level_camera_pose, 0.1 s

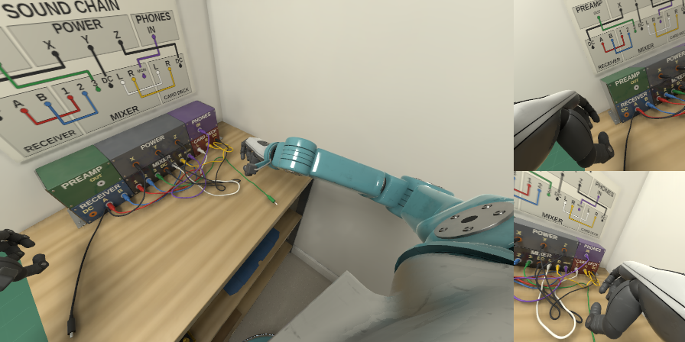R -41 394 421, -44 88 16, -24 -29 93, 11, tips 17 29 106, 17 66 108, 6 44 74. L -445 391 158, 3 88 47, 76 29 -58, 12, tips 17 -28 107, 17 -66 108, 6 -44 74. Base. Head -33 45. Camera 510, 0 71 71, 100 0 0
R490598355456588516476471593011t500500500i500500500m500500500 L389598290503588547576529442012t500500500i500500500m500500500 B500500500 E500500

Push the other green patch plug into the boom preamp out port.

R490598355454588511468473591011t500501500i501500500 Lt499500500 E499500
